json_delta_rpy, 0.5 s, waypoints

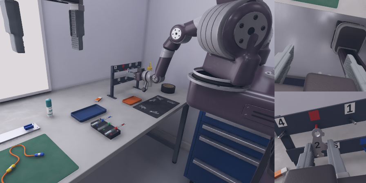R 686 -209 170, 99 2 -14, 2 -100 -1, 27. L 298 446 424, 0 0 -100, 0 -100 0, 94. Base. Camera -23 582 465, 58 -73 -37, -76 -65 8

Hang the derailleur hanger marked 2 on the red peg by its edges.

{"right": {"position": {"x": 11.1, "y": 2.5, "z": -2.4}, "grip": 0.00}, "left": {"position": {"x": 0.0, "y": -0.1, "z": 0.0}, "rotation": {"roll": 0.0, "pitch": -0.1, "yaw": 0.0}}}
